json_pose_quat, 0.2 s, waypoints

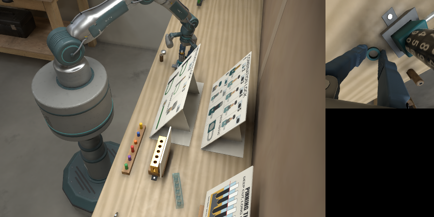R 659 -43 12, -10 4 -99, -95 30 11, 32. Base. Camera -266 -1049 1200, 39 51 -77, 78 -62 -1
{"arm": {"position": [0.659, -0.043, 0.012], "rotation": [0.029, 0.588, -0.807, -0.045], "gripper": 0.032}, "base": [0.000, 0.000, 0.000]}

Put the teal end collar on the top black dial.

{"arm": {"position": [0.659, -0.043, 0.042], "rotation": [0.031, 0.591, -0.805, -0.048], "gripper": 0.021}, "base": [0.000, -0.001, 0.000]}
